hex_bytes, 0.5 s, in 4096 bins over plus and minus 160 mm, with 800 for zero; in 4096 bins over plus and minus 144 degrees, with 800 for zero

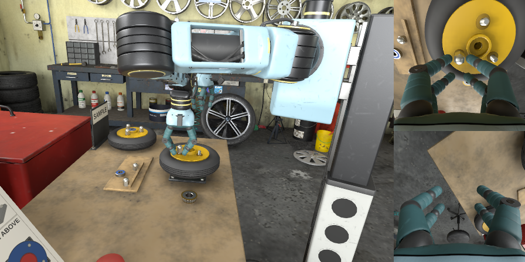R 36 256 1047, 0 100 0, -49 0 -87, 58, tips 18 -37 131, 19 37 131, -19 37 131, -19 -37 131. L -38 321 727, 0 100 0, 100 0 1, 22, tips 19 19 131, 19 -20 131, -19 -16 130, -19 16 129. Base. Camera 426, 2 34 94, 100 -5 0

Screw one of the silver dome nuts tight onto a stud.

8008008008008008007A580080080080080080080080080080080080087C8D2800803802488C7580081B7FF8007F28018007E880880082A819800800800
